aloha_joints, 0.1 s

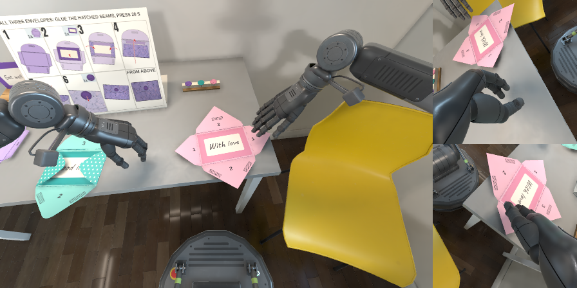R joints 96 50 -87 98 101 -80 -53, 483 -223 70, 6 -34 -94, -16 93 -34, 30, tips 56 103 75, 27 144 97, 4 153 102, -18 145 97, -40 123 85. L joints 71 73 -65 123 95 -68 -30, 382 248 53, -3 17 -99, -24 96 17, 26, tips 41 -42 122, 26 -87 127, 7 -79 130, -10 -39 76, -21 -38 63. Torso joints 186. Base. Head 0 49. Camera 147 0 494, 53 0 -85, 0 -100 0
[1.241, 1.272, -1.136, 2.145, 1.658, -1.194, -0.524, 0.27, 0.041, -0.042, 0.122, 0.026, -0.087, 0.127, 0.007, -0.079, 0.130, -0.010, -0.039, 0.076, -0.021, -0.038, 0.063, 1.670, 0.872, -1.514, 1.702, 1.766, -1.403, -0.934, 0.31, 0.056, 0.103, 0.075, 0.027, 0.144, 0.097, 0.004, 0.153, 0.102, -0.018, 0.145, 0.097, -0.040, 0.123, 0.085, 0.186, 0.000, 0.000, 0.000, -0.001, 0.851]

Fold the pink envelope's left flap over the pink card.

[1.241, 1.271, -1.136, 2.145, 1.658, -1.194, -0.525, 0.36, 0.063, -0.097, 0.080, 0.027, -0.143, 0.098, 0.005, -0.147, 0.109, -0.018, -0.134, 0.108, -0.041, -0.103, 0.100, 1.669, 0.871, -1.514, 1.702, 1.766, -1.403, -0.934, 0.31, 0.056, 0.104, 0.075, 0.027, 0.144, 0.097, 0.004, 0.153, 0.102, -0.018, 0.145, 0.097, -0.040, 0.123, 0.085, 0.186, 0.000, 0.000, 0.000, -0.001, 0.850]
